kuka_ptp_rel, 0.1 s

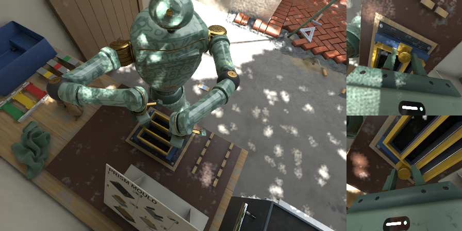R joints 121 53 -94 126 -112 112 -69, 426 -208 113, 0 1 -100, 97 25 1, 39. L joints 112 -7 -85 57 -127 120 80, 559 -74 117, 0 -1 -100, 83 -55 0, 39. Torso joints 207. Base. Camera 743 -165 815, -40 13 -91, 25 97 3

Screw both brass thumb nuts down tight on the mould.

R: PTP_REL {A1 0.78, A2 -0.02, A3 -0.98, A4 0.08, A5 0.44, A6 -0.79, A7 -11.55}
L: PTP_REL {A1 -0.51, A2 -0.29, A3 0.96, A4 -0.50, A5 -1.52, A6 1.05, A7 10.99}
